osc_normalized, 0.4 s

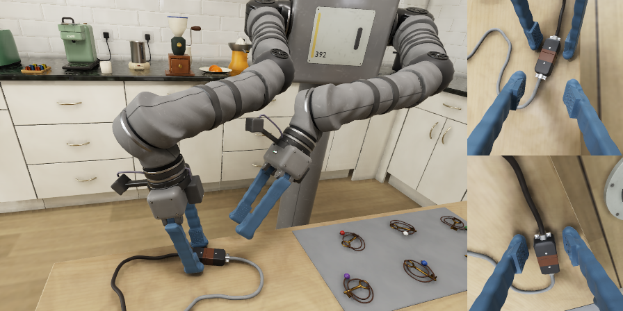R 652 -379 818, 1 26 -97, -100 4 0, 44. L 624 -294 871, 35 -52 -78, -94 -17 -31, 48. Camera 1014 -329 1200, -90 2 -44, 0 100 6

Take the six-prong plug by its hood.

[-0.001, 0.000, 0.000, 0.000, -0.003, 0.000, 0.94, 0.000, 0.000, 0.000, 0.000, 0.000, 0.000, 0.23]
